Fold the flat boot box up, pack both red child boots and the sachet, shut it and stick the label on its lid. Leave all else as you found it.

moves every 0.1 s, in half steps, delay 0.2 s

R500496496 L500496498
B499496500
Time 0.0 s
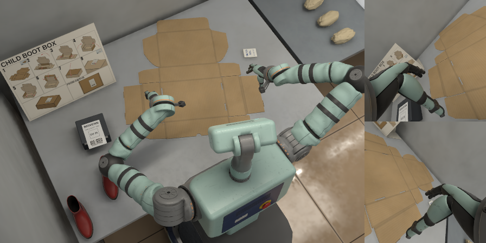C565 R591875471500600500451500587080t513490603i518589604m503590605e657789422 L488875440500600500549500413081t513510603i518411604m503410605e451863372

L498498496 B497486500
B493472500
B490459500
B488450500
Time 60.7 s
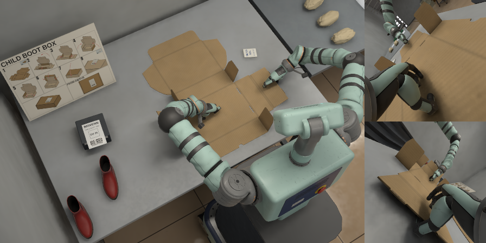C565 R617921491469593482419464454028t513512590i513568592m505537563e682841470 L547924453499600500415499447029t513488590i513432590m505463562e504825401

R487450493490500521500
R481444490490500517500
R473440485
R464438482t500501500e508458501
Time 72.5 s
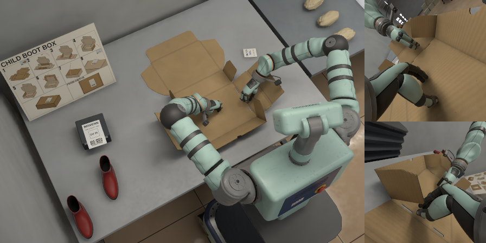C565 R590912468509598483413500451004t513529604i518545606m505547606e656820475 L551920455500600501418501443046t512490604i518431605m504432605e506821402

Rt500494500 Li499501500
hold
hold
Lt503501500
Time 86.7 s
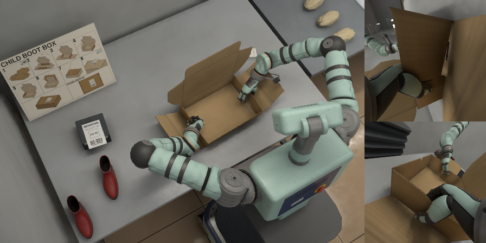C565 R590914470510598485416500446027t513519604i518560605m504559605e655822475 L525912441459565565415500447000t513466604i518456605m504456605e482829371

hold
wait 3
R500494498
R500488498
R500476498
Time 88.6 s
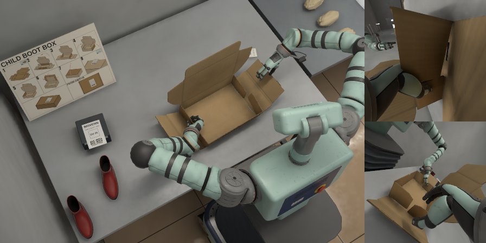C565 R608887486480596481418473449047t512509604i518570605m503570605e683815469 L525912441459565564415500447000t513466604i514457604m503457605e482829371

R551522534492502519500 Lm502507497
R536524522494500513500
R523518513495500510500
R511510505 Lt507478490m500509495
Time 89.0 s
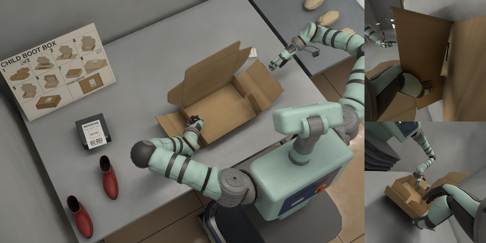C565 R619886495463590476424456452048t512509604i518570605m503570605e688823468 L525912441459565564415500447000t513467604i514457604m502456605e482829371

R504502500
hold
R498496498500500500500 Li502513493m502507496
hold
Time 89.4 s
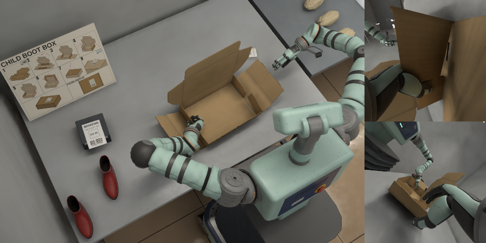C565 R624890498458587474427450454048t512509604i518570605m503570605e687827468 L525912441459565564415500447000t513466604i514457604m502456605e482829371

hold
R498540500495498508500 L498504498504500502500t506473486i498515493m502509495
R490576497490498515500 L498506496508500505500t506471484i497515492m502509494
R466560482493500511500 L500506498508500505500i497516492m502510494
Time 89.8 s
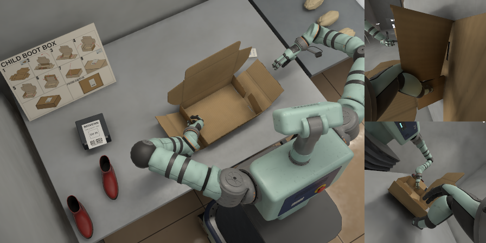C565 R624890498458587473427450454048t512509604i518570605m503570605e687827468 L525912441459565565415500447000t514467604i519457604m502457605e482829371

R444528464e481512506 L500506498508500505500i499517491e502514504
R433512454 L499508494510500505500t505473485m499513492
R429510452 L497508494510500505500
R433496454500500502500 L497508494508500505500
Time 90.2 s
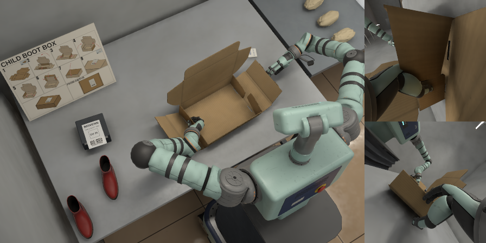C565 R617902495451581469431442456048t512509604i518570605m503570605e681837471 L525912441457561567415500447000t515466604i517456605m507457605e482830371

R442480461497500506500 Li499518490m500511493
R447478466497500506500
R447482466498500504500
R447484466 Li498517491m499512493
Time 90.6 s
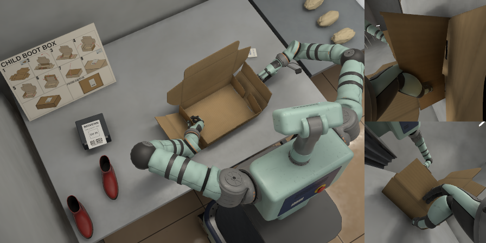C565 R604903486450581468432441456047t512509604i518570605m503569605e679837471 L525912441457559568415500447000t514466604i517456605m503456605e482831371

R449488466500500498500
R455490469507500487500
R463492474517500476500
R466498478519500470500i500504501
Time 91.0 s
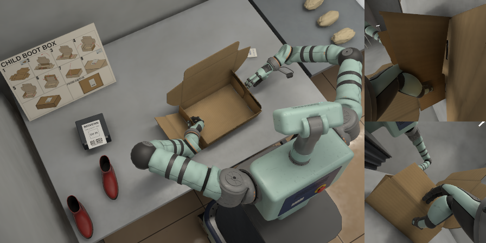C565 R592900479449579467433439457046t512509604i518567605m503569605e676836472 L525912441456559568415500447000t515466604i518456605m505457605e482831371

R470508481520500468500i500505501m500502501
R476516483522500466500i500507501
R481520486522500466500i500507500e437448507
R489522491522500466500i500501500m500503501e435446503
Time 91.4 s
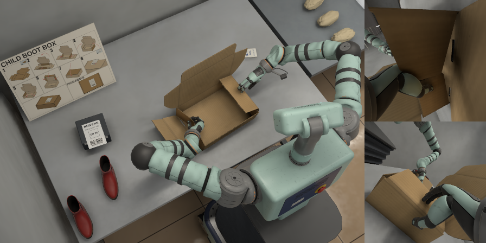C565 R586899475463590476424457452045t512509604i518565605m503568605e670827474 L525912441456557569415500447000t515465604i518455605m505457605e482832370

R494524495522500464500i500498500 Lt503474486i498519490
R496528496520500466500
R498530498517500470500 L500506500
R504530502512500481500m500498500
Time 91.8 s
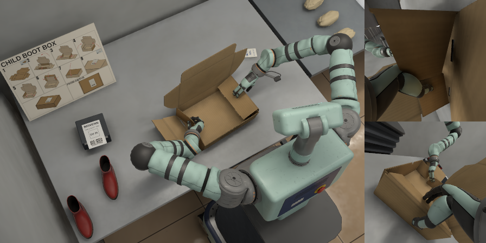C565 R583905473490599494416488447050t512509604i518571606m503572605e657816474 L525912441456557569415500447000t515465603i518455605m505457605e482832370

R509528507
R515526510i500497499m500498500
R519524510500500498500m500497500
R521522512m500496500
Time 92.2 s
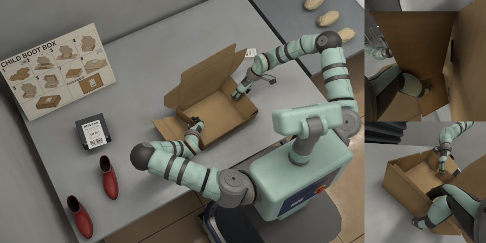C565 R583911473504600503416505446050t512509604i518572606m503572605e647813474 L525912441456557570415500447000t515465603i517455605m504457605e482832371

R523520513i500495500m500495500 Lt502480491i499515493m500508495
R515520508i500494500m500494500 Lt501493497i500505498m500503498
R506522501i500494501 Lt500501500i500499500m499500500
R502524498m500494500 Lt500501500i500498500m500499500
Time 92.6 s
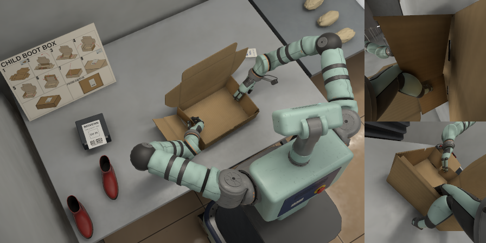C565 R586915475504600503416505446050t512509604i518572605m503572605e649816474 L525912441456557570415500447000t514465603i517455605m505457605e482832371

R502522500 L498502498498500500500t501501500i500498500m500499500
R502516500 L502482496487500493500t501501500i500498500m500498500
L505462492475500485500t501505500i500494500m500493500
Rm500499500 L503452490472500481500t499513500i500489500m500487499
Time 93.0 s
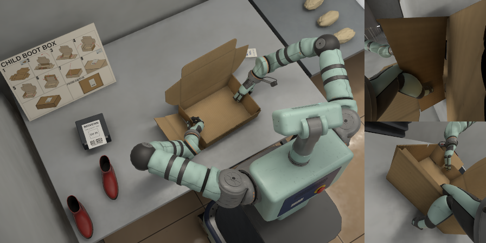C565 R586919475505600503416505446046t512509604i518567605m503568605e648819475 L525912441456558569415500447002t514468604i518453605m505455605e482832371

R506510503i499500500m501500500 L497450488472500479500t499504500i500497500m499496500
Ri500501500m501501500 L488454485474502477500t499506500i500495500m499495500
L476456481477504475500t499508500i500492500m499492500
Ri500501500 L464460478479504472500t499514500i500486500m500486500
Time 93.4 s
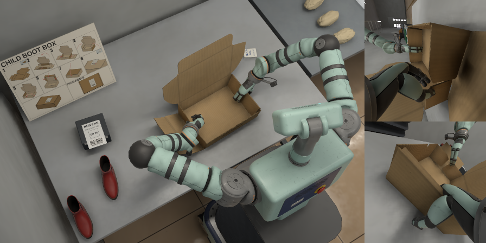C565 R586919475505600503416506446045t512509604i518567605m503567605e648819475 L525905438464573558415501447017t514475604i518446605m505446605e481818367

Rm499501500 L456464477481504470500t499513500i500487500m500487500
L450466474481506470500
L451466472481506470500m500496500
Ri500501500 L453466473481506468500
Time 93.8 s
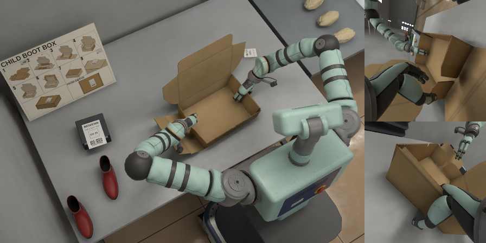C565 R586919475505600503416506446047t512509604i518569605m504569605e648819475 L520896433482587546415510448036t513485604i518436605m504436605e479811353

R506510501m500500499 L455466473483506468500
L455468473483506468500
L457472473483506470500
Ri500499500 L453484471489506471500
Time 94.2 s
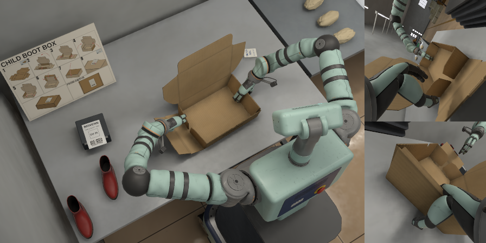C565 R586919475505600503416506446048t512509604i518570605m503570605e648819475 L508888425509594533417525450048t512491604i518431605m504431605e479811342

Rm500499500 L451500468495506471500
L453516469499504476500
L457526473502502480500
L470524481506500487500
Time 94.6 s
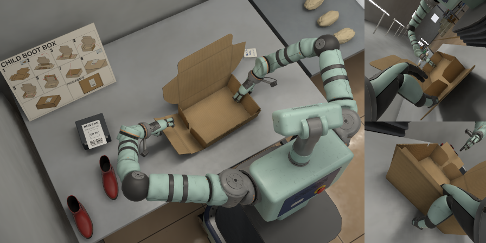C565 R586919475505600503416506446048t512509604i518570605m503570605e648819475 L499885419529592525422538451048t512491604i518431605m504430605e478814340

L483516488505500492500
L492508495
Rm500498501
Ri501498499 L504498500
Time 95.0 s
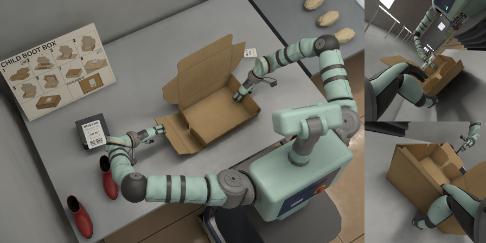C565 R586919475505600503416506446048t512509604i518570605m503570605e648819475 L491890413542587527427550453048t512491604i518431605m504430605e477820340

hold
hold
Ri500499500
L502504500500500498500
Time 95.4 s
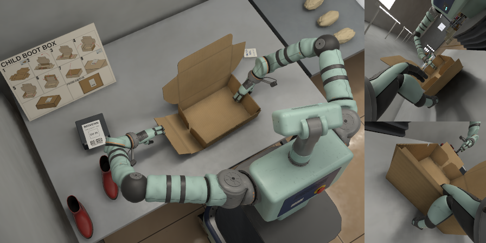C565 R586919475505600503416506446047t512509604i518569605m503569606e648819475 L490891413542587527427550453048t512491604i518431605m504430605e477820341

L498524496503500494500
L495544491503498492500
L495552491505498492500
Ri499500500 L506546497505498492500
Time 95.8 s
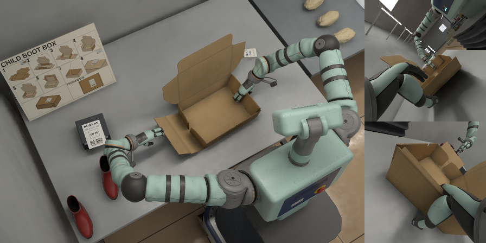C565 R586919475505600503416506446047t512509604i518569605m503569606e648819475 L490895412544585528429553454048t512491604i518431605m504430605e477822342

Rm500500499 L538526520
Ri499500501 L566508541
L579502549
L577498547500500500500
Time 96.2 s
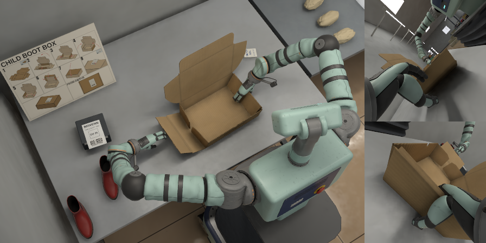C565 R586920475505600504416506446047t512509604i518569605m503569605e648819475 L492903413548582531432557454048t512491604i518431605m504430605e476830345

L566488539502500496500
L558478537505500494500
L555480534505500494500e503500525
L555484532
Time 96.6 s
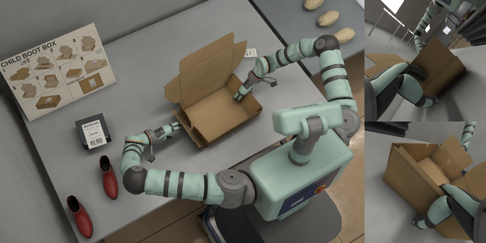C565 R587920475504600502416505446047t512509604i517569605m503569605e648820475 L510902424549581532433559455048t512491604i518431605m504431605e477831350

L553488532502500498500
L551490530498500502500
Ri500501500 L544490525490500515500
L538492522483500526500m499499500
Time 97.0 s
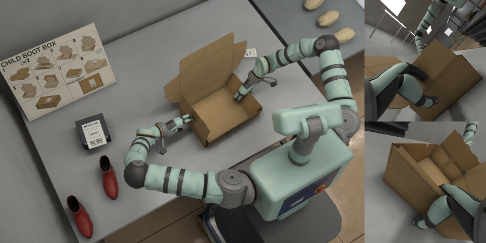C565 R587920475504600502416505446047t512509604i517569605m503569605e648820475 L521900432551579533434561456048t512491604i518431605m504431605e477831355

Ri501501500 L534500520481500530500i500496501
Ri501502501 L530510519480500532500i500494501m499496501
Rt501500501m500500501 L525516515478500534500i500493501
L519518510478500534500m500496501
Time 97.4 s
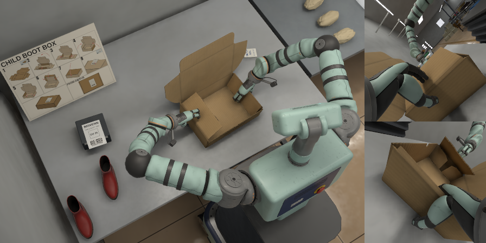C565 R587920475504600502416505446047t512509604i517568605m503569605e648820475 L527899436538589524426545450045t512491604i518435605m503433605e479824362

Ri500502500 L511522507478500536500i500499500
L508526503478500536500i500502499
L504540500478500534500m500496503
L500554500479500530500i500502500m501495504
